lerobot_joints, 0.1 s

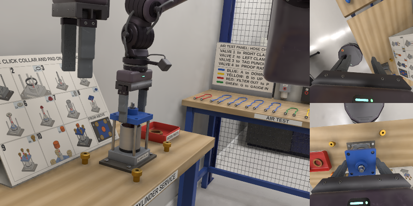R joints 104 18 -119 95 -65 11 -16, 480 -65 131, 0 0 -100, -3 100 0, 83. L joints 146 61 -132 127 -83 25 29, 378 276 292, 0 0 -100, 88 -48 0, 62. Torso joints 787. Base. Camera 26 678 358, 45 -87 -21, -88 -48 8
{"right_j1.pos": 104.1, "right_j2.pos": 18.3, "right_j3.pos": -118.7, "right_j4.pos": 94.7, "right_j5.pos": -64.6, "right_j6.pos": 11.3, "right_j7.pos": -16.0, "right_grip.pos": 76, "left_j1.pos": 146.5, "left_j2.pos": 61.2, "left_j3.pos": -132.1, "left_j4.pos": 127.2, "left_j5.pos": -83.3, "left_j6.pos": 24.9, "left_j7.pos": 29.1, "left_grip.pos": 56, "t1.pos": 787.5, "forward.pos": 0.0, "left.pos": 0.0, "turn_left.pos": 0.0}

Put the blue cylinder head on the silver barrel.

{"right_j1.pos": 102.8, "right_j2.pos": 17.9, "right_j3.pos": -119.3, "right_j4.pos": 93.8, "right_j5.pos": -63.6, "right_j6.pos": 10.3, "right_j7.pos": -16.4, "right_grip.pos": 67, "left_j1.pos": 146.5, "left_j2.pos": 61.2, "left_j3.pos": -132.1, "left_j4.pos": 127.2, "left_j5.pos": -83.2, "left_j6.pos": 24.9, "left_j7.pos": 29.1, "left_grip.pos": 56, "t1.pos": 787.6, "forward.pos": 0.0, "left.pos": 0.0, "turn_left.pos": 0.0}
